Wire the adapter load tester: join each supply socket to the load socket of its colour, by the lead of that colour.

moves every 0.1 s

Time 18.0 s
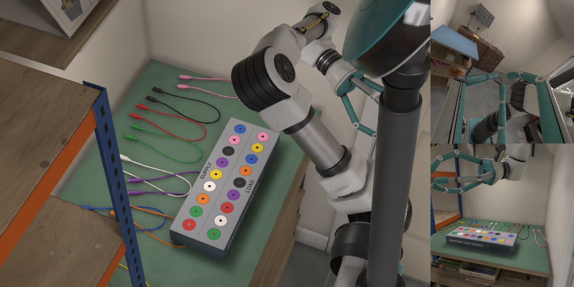C552 R595773472558508419420485442026t500481700i517510699m483510699e517720461

R580464450473534486500e527544598
R574464444474536490500e545548601
R569464440476538494500e572541597
R560462438478539496500e593537586
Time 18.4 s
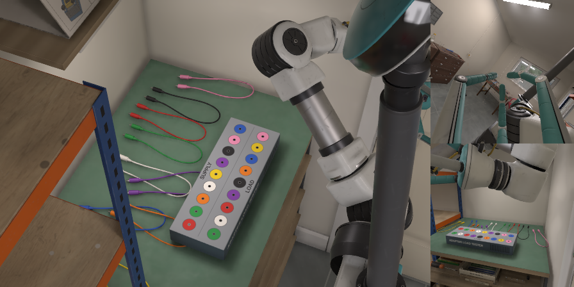C552 R618758454518475405402485486026t500481700i517510699m483510699e531735495

R552460437479540497500e612534572
R543455441480539498500e617538556
R534449447481539497500e617545542
R523441459481536494500e609551528
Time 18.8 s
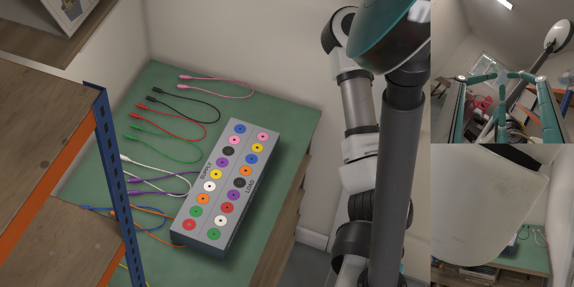C552 R631742435471453416407491536026t500481700i517510699m483510699e570747517

R513434472481532491500
R499428489480528487500
R486423504480524484500
R472422518479519480500
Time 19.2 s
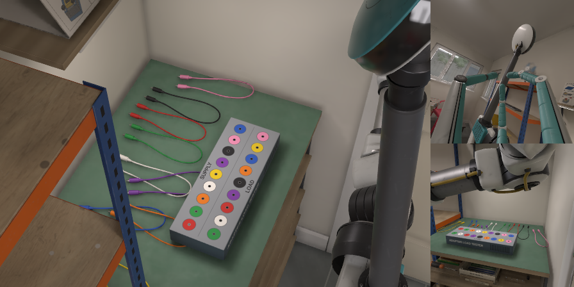C552 R630718431437444445428516567026t500481700i517510699m483510699e603767521

R460425529478515478500
R450433536478512476500
R443443539479509476500
R436452539479507476500
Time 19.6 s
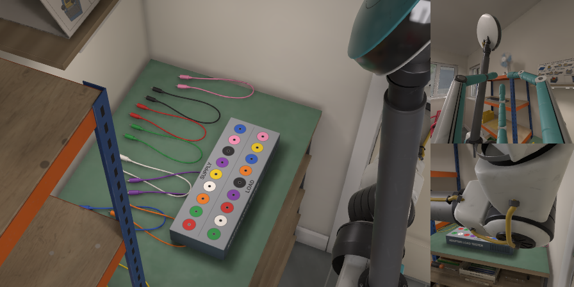C552 R613695445415455471449551569026t500481700i517510699m483510699e628786512

R428459539479506476500
R420468539479506475500
R417477538479506475500
R414486536479506475500e526466472
